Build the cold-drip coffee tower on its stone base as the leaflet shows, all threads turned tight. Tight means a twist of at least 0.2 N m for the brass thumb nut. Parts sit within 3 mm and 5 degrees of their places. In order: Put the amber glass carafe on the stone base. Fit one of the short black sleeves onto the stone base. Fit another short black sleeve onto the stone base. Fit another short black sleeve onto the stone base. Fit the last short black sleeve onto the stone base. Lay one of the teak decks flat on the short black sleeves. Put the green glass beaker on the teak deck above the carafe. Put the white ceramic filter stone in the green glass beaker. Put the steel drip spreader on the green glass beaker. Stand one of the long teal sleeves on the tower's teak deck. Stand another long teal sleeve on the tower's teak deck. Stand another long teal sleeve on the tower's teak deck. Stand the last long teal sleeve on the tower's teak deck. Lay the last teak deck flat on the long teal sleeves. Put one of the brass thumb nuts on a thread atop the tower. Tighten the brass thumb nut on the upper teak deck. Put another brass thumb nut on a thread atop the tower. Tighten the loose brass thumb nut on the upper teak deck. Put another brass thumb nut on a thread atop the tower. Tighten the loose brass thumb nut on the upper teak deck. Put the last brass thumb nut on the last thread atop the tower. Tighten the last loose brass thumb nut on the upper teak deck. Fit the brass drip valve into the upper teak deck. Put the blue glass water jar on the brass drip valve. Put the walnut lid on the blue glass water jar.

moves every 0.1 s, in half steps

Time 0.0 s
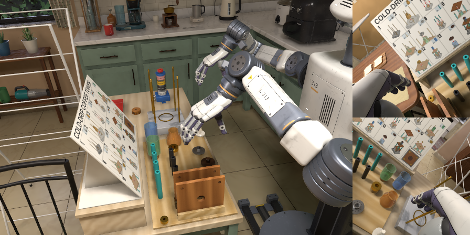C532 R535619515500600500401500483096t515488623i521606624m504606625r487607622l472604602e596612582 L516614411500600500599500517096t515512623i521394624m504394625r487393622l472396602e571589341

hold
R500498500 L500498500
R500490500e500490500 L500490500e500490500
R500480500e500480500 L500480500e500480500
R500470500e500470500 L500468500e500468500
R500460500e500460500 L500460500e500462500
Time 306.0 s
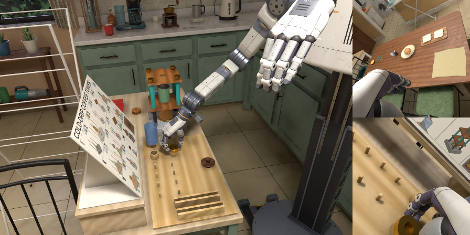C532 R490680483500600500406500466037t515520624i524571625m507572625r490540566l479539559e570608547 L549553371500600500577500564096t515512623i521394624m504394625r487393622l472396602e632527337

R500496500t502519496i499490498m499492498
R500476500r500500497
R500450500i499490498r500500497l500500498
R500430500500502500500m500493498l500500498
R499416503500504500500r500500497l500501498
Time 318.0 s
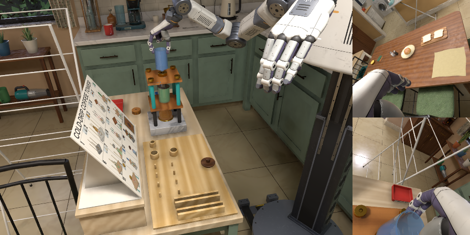C532 R480594547500600500406500534051t515512625i524578626m506579625r490543556l479542551e569587567 L549553371500600500577500564096t515512623i521394624m504394625r487393622l472396602e632527337

R502508499
R502510499
R502510499
R499512498e506500503
R500512500
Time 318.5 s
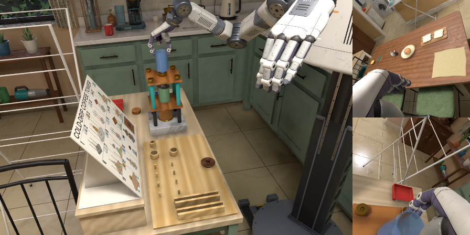C532 R480596547500600500406500534051t515512625i524578626m506579625r490543556l479542551e570587567 L549553371500600500577500564096t515512623i521394624m504394625r487393622l472396602e632527337

R500510500
R500510500
R500510500
R500508500
R500504500
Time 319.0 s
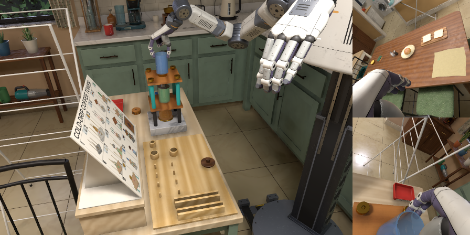C532 R480599547500600500406500534051t515512624i524578626m506579625r490543556l479542551e571588567 L549553371500600500577500564096t515512623i521394624m504394625r487393622l472396602e632527337

R500498500
hold
hold
R500500500
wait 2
R500498500t501516498i500492499m499493499
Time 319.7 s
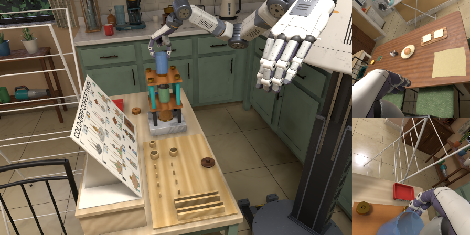C532 R480599547500600500406500534051t515512624i524578626m506579625r490543556l479542551e571588567 L549553371500600500577500564096t515512623i521394624m504394625r487393622l472396602e632527337

R500498500t500507500i500497500m500497500
Rt500499500i500501500m500501500
Rt500497500i499503500m500503500
Rt500496500i500505500m500505500
Rt500492500i500509500m500508500r500498504l500500502
Rt500495500i500507500r500499504l500499503
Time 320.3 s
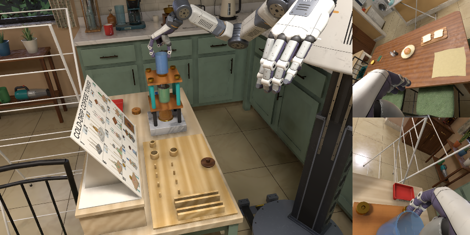C532 R480598547500600500406500534062t515507625i524584626m506584625r490542557l478542551e571588567 L549553371500600500577500564096t515512623i521394624m504394625r487393622l472396602e632527337

Rr500498507l501498506
R499490498
R499466498t500501500r500500503l500500503
R494454485r500500502l500500502
R484464461502500499500r500500502l500500502
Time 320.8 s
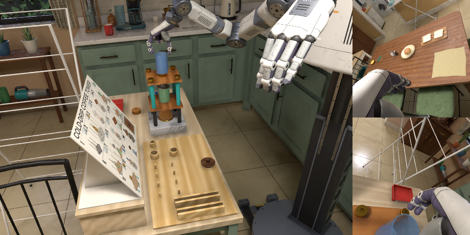C532 R479593546500600500406500534068t515505625i524588626m506588625r490541564l479540558e568586568 L549553371500600500577500564096t515512623i521394624m504394625r487393622l472396602e632527337

R479492431503498498500t500510500i500491500m500489500r500499502l500499502
R480522405505498497500t500511500i500489500m500488500
R489546393505496497500t500510500i500489500m500488500e460476495
R503560392504496500500t500510500i500488500m500488500e466482494
R517568398504494500500t500509500i500489500m500495500e474490492
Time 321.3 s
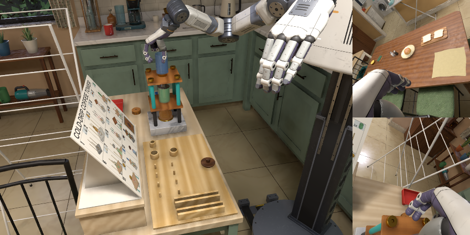C532 R476599525502600504405500532042t515517625i524575626m506574626r490540566l478539559e558580566 L549553371500600500577500564096t515512623i521394624m504394625r487393622l472396602e632527337

R528574401502494499500t500509500i500494500m500495500e477498488
R536576406502492499500t500504500i500497500m500497500
R542578409502492499500t500501499i500498499m500498499
R547580413500490500500t500506499i500496499m500496499r500500499l501500499
R552580417500490500500t500501500i500499500m500499500r500500501l501500500
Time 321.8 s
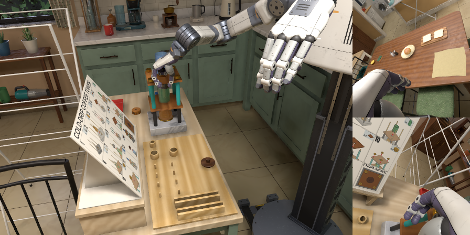C532 R485617502501600507404500526026t515526624i524566625m506568625r490540565l479539559e553582562 L549553371500600500577500564096t515512623i521394624m504394625r487393622l472396602e632527337

R558580421499490498500i500501500r500500501
R561580426499490498500
R565582428497490499500i500501500e516552468
R567584432498488501500e522552469
R569582435498488501500e529552470
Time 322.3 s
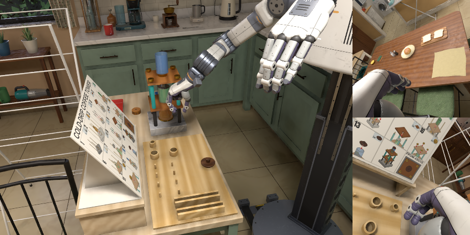C532 R500637484501600506402500518026t515526625i524567625m506567625r490540566l479539559e555593554 L549553371500600500577500564096t515512623i521394624m504394625r487393622l472396602e632527337

R571586439497488499500e536552470
R573586442496488500500e541548472
R571588448496488500500e543544475
R570592453496488500500e544540477
R567598457493488500500
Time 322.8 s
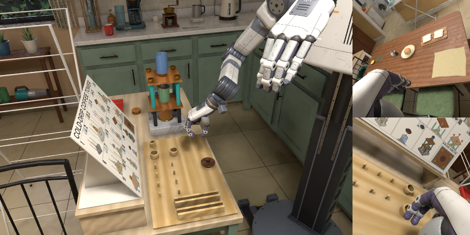C532 R517658470500600504400500508026t515526625i524567625m506567625r490540566l479539559e565605547 L549553371500600500577500564096t515512623i521394624m504394625r487393622l472396602e632527337

R556596465493488500500
R540586477496490500500
R523566487496492500500
R510536497
hold
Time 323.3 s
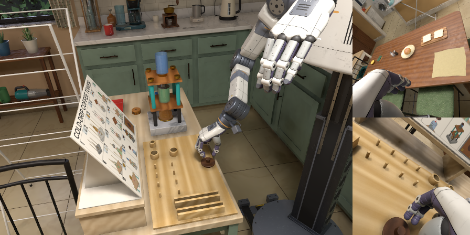C532 R526677465500600500400500500026t515526625i524567625m506567625r490540566l479539559e572610544 L549553371500600500577500564096t515512623i521394624m504394625r487393622l472396602e632527337

hold
hold
hold
hold
R498514501
R497528499t500506500i500495500m500495500
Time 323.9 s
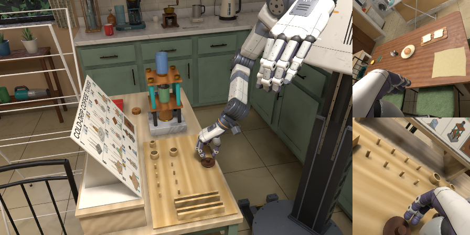C532 R526678465500600500400500500026t515526625i524567625m506567625r490540566l479539559e572610544 L549553371500600500577500564096t515512623i521394624m504394625r487393622l472396602e632527337

R499536498e500506488
R500534500501500502500i500495500m500495500
R500522500t500505500i500495500m500495500
R500510500t500505500i500495500m500495500
Rt500500499i500495500m500495500
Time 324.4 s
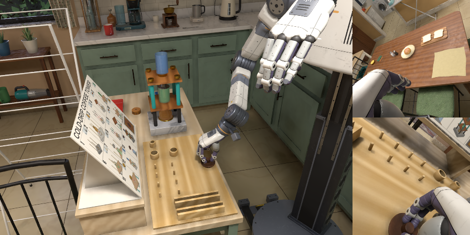C532 R526684465499600500400499500012t515533625i524560626m506560626r490540566l479539559e573611542 L549553371500600500577500564096t515512623i521394624m504394625r487393622l472396602e632527337

Rt500504498i500499499m500499499
Rt501509497i499498498m500497498r500500498l500500498
Rt501512497i499498499r500500497l500500497
Rr500500497l501500497
R498484501499498498500t500508498i499496499m500496498r500500497l501501497
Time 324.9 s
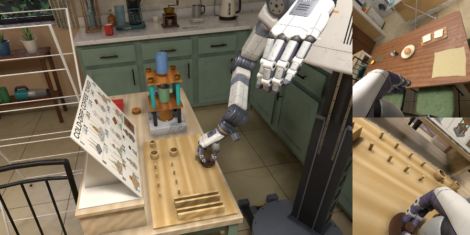C532 R526684465500600500400500500011t516534624i524560625m506560625r490540564l479539557e573612542 L549553371500600500577500564096t515512623i521394624m504394625r487393622l472396602e632527337

R498454504497496499500i499495498r500500497
R491422508493494500500r500500497l500500498
R483398514491492501500r500500497l500500498e466452554
R471386521488494500500e455438558
R461386529490496499500r500501497l500501498e450428558
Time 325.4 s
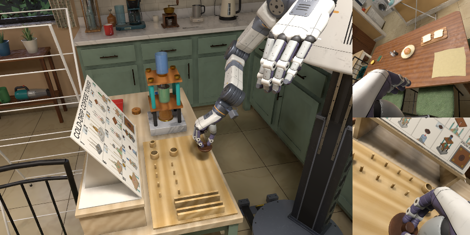C532 R522662468500600493400500495011t515534624i524560625m507560625r491540559l479540553e567603552 L549553371500600500577500564096t515512623i521394624m504394625r487393622l472396602e632527337

R452392537490498499500e452422557
R446398543493500500500e453414555
R442402547493502500500r499501499l500501499e454404552
R437404550496506500500e456396548
R434410554496508500500
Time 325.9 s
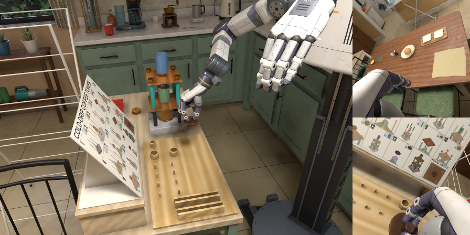C532 R508638479500599487400500497011t515534624i524560625m507560625r490541557l478541552e556581565 L549553371500600500577500564096t515512623i521394624m504394625r487393622l472396602e632528337

R433412557496510500500r500501499l500501499
R434418558498512501500
R433418564500514500500
R431420569501518502500
R432422571501520502500
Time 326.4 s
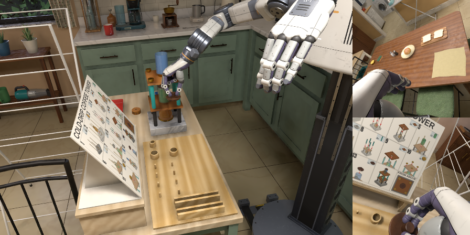C532 R492618494498599486400500509011t515534624i524560625m507560625r490542556l478542551e556566572 L549553371500600500577500564096t515512623i521394624m504394625r487393622l472396602e632527337

R434424575503522501500
R437426575504522500500
R440428580504524500500e498492501
R445428585507526500500
R451430588507528500500
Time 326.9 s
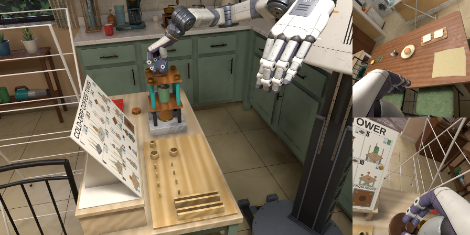C532 R477600513496599490404499528011t515534624i524560625m507560625r490542556l478542551e558566573 L549553371500600500577500564096t515512623i521394624m504394625r487393622l472396602e632527337

R459432593509530499500
R471434598510532497500
R485438603511534496500
R508452602510534494500e510500506
R530470596510532494500e527510510
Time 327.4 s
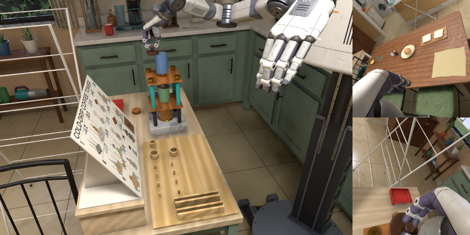C532 R473586538498600498415499553011t515534624i524560625m507560625r490542556l478542551e558566573 L549553371500600500577500564096t515512623i521394624m504394625r487393622l472396602e632528337

R541494576510528494500e531514510
R537518548509522495500e527514507
R525526523505514497500
R511518507503508498500
hold
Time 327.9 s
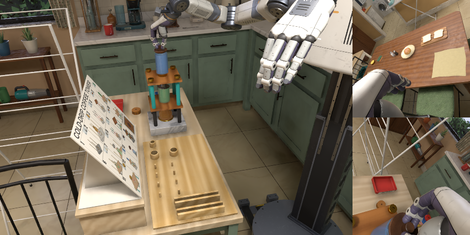C532 R480588547501600503424499565011t515534624i524560625m507560625r490542556l478542551e563569575 L549553371500600500577500564096t515512623i521394624m504394625r487393622l472396602e632528337

hold
hold
R500502500
R500506500502500499500
R501510502
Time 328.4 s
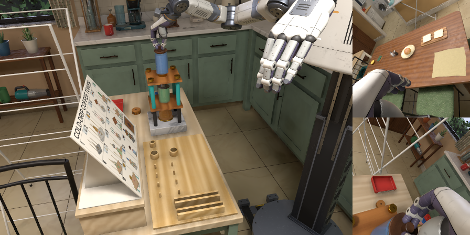C532 R480589547501600504424499565011t515534624i524560625m507560625r490542556l478542551e563569575 L549553371500600500577500564096t515512623i521394624m504394625r487393622l472396602e632527337

R501512502
R500510500i500497499r500501500
R500510500
R500510500
R500510500
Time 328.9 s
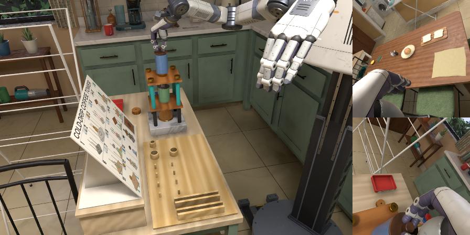C532 R480591547501600504424498565011t515534624i524560625m507559625r490543556l478542551e564569575 L549553371500600500577500564096t515512623i521394624m504394625r487393622l472396602e632527337

R500500500
hold
hold
hold
hold
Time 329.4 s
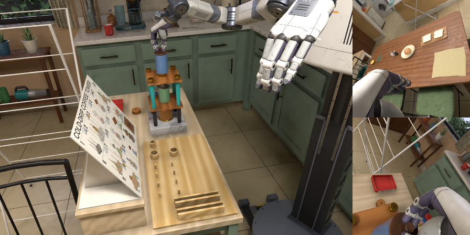C532 R480591547501600504424499565011t515534624i524560625m507560625r490543556l478542551e564569575 L549553371500600500577500564096t515512623i521394624m504394625r487393622l472396602e632528337

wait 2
R500504500
R500508500
R500512500
R500516500
R498520501
